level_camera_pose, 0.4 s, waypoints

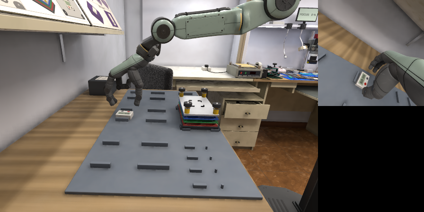R -113 212 601, 1 100 0, -99 1 13, 64, tips 19 14 148, 31 98 150, 8 97 150, -13 49 79. Base. Camera 281, 1 36 93, 100 -3 0
R472553400501600500401501513064t500500500i500500500m500500500r500500500 B500500500

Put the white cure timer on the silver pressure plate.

R471563399500600500401500511064m500501500r500500499
